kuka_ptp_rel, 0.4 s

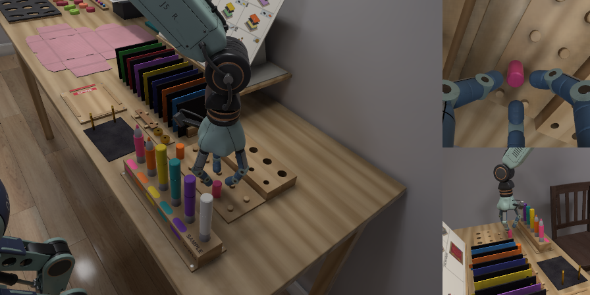R joints 28 33 96 6 43 -35, 446 -247 60, 0 0 -100, 100 5 0, 32, tips 0 -24 147, 21 12 147, -21 12 146. Torso joints 245. Base. Camera 149 -650 559, 45 62 -64, 83 -55 6

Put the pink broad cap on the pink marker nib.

PTP_REL {A1 -0.06, A2 2.36, A3 0.30, A4 0.34, A5 -2.66, A6 -0.39}
GRIP(21.9)
SET_thumb({thumb_x 0.0, thumb_y 4.9, thumb_z 0.0})
SET_index({index_x -5.3, index_y -3.2, index_z -0.1})
SET_middle({middle_x 4.1, middle_y -2.0, middle_z 0.0})
